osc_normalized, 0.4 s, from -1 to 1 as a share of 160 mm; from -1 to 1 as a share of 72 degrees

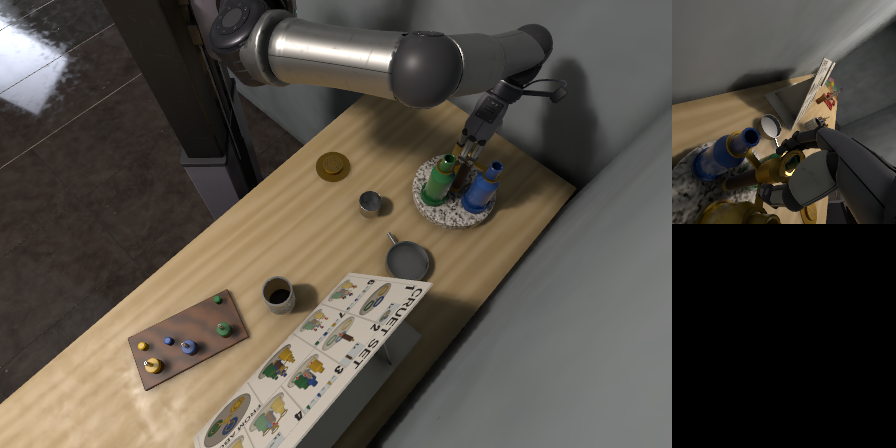R 465 -216 172, 0 0 -100, -63 -78 0, 39, tips 13 13 104, 20 65 105, 6 65 105, -8 34 55. Base. Camera 188 -687 873, 1 42 -91, 100 -2 0

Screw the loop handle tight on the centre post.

[-0.003, 0.002, 0.056, 0.000, 0.000, 0.000, -0.19, 0.000, -0.020, 0.000, -0.001, 0.029, 0.000, 0.000, 0.031, 0.001, 0.000, 0.000, 0.000, 0.000, 0.000, 0.000]
